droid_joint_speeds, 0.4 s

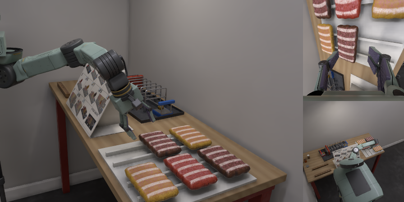R joints 36 111 102 57 94 96 -6, 619 -573 118, 47 6 -88, -87 -10 -48, 78. Torso joints 613. Base. Camera 275 -1334 505, 42 84 -34, 90 -43 5

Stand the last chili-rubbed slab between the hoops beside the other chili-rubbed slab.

[0.16, -0.04, 0.03, -0.15, 0.06, -0.06, 0.13, 0.33, 0.000, 0.000, 0.000, 0.000]
